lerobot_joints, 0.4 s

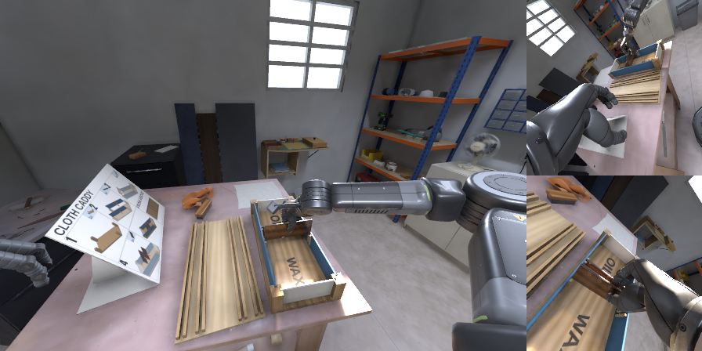R joints 121 64 -123 119 59 -64 74, 483 -299 120, 4 -3 -100, 98 -17 5, 1, tips 15 38 124, 23 54 125, 6 54 125, -10 42 56, -22 42 51. L joints 57 65 -15 118 109 -86 -11, 368 242 274, 10 -19 -98, -46 86 -21, 54, tips 15 -12 124, 24 -81 125, 6 -81 125, -10 -40 66, -21 -39 60. Torso joints 300. Base. Head -23 24. Camera 95 -35 542, 82 -35 -44, -39 -92 1
{"right_j1.pos": 120.9, "right_j2.pos": 63.6, "right_j3.pos": -122.6, "right_j4.pos": 119.0, "right_j5.pos": 58.7, "right_j6.pos": -63.6, "right_j7.pos": 73.8, "right_grip.pos": 1, "right_thumb_x.pos": 15.0, "right_thumb_y.pos": 38.2, "right_thumb_z.pos": 124.1, "right_index_x.pos": 23.3, "right_index_y.pos": 54.4, "right_index_z.pos": 125.1, "right_middle_x.pos": 5.7, "right_middle_y.pos": 54.0, "right_middle_z.pos": 125.5, "right_ring_x.pos": -10.0, "right_ring_y.pos": 42.2, "right_ring_z.pos": 56.2, "right_little_x.pos": -22.0, "right_little_y.pos": 41.9, "right_little_z.pos": 50.6, "left_j1.pos": 56.9, "left_j2.pos": 64.6, "left_j3.pos": -15.0, "left_j4.pos": 117.7, "left_j5.pos": 109.0, "left_j6.pos": -86.0, "left_j7.pos": -11.4, "left_grip.pos": 56, "left_thumb_x.pos": 15.1, "left_thumb_y.pos": -12.2, "left_thumb_z.pos": 124.0, "left_index_x.pos": 23.7, "left_index_y.pos": -81.4, "left_index_z.pos": 125.1, "left_middle_x.pos": 5.9, "left_middle_y.pos": -80.8, "left_middle_z.pos": 124.8, "left_ring_x.pos": -9.7, "left_ring_y.pos": -40.4, "left_ring_z.pos": 66.1, "left_little_x.pos": -21.5, "left_little_y.pos": -38.9, "left_little_z.pos": 59.8, "t1.pos": 299.5, "forward.pos": 0.0, "left.pos": 0.0, "turn_left.pos": 0.0, "pan.pos": -22.7, "tilt.pos": 24.4}

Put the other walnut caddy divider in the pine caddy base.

{"right_j1.pos": 119.5, "right_j2.pos": 63.6, "right_j3.pos": -122.8, "right_j4.pos": 119.0, "right_j5.pos": 57.0, "right_j6.pos": -62.9, "right_j7.pos": 74.8, "right_grip.pos": 0, "right_thumb_x.pos": 16.0, "right_thumb_y.pos": 53.2, "right_thumb_z.pos": 118.2, "right_index_x.pos": 21.8, "right_index_y.pos": 47.3, "right_index_z.pos": 122.2, "right_middle_x.pos": 5.3, "right_middle_y.pos": 46.0, "right_middle_z.pos": 121.5, "right_ring_x.pos": -10.0, "right_ring_y.pos": 43.2, "right_ring_z.pos": 55.2, "right_little_x.pos": -21.5, "right_little_y.pos": 41.5, "right_little_z.pos": 50.9, "left_j1.pos": 56.9, "left_j2.pos": 64.6, "left_j3.pos": -15.0, "left_j4.pos": 117.7, "left_j5.pos": 109.0, "left_j6.pos": -86.0, "left_j7.pos": -11.4, "left_grip.pos": 57, "left_thumb_x.pos": 15.2, "left_thumb_y.pos": -11.9, "left_thumb_z.pos": 124.0, "left_index_x.pos": 23.6, "left_index_y.pos": -81.6, "left_index_z.pos": 125.1, "left_middle_x.pos": 5.8, "left_middle_y.pos": -81.0, "left_middle_z.pos": 124.8, "left_ring_x.pos": -9.7, "left_ring_y.pos": -40.5, "left_ring_z.pos": 66.2, "left_little_x.pos": -21.3, "left_little_y.pos": -38.9, "left_little_z.pos": 59.8, "t1.pos": 299.5, "forward.pos": 0.0, "left.pos": 0.0, "turn_left.pos": 0.0, "pan.pos": -22.7, "tilt.pos": 24.4}
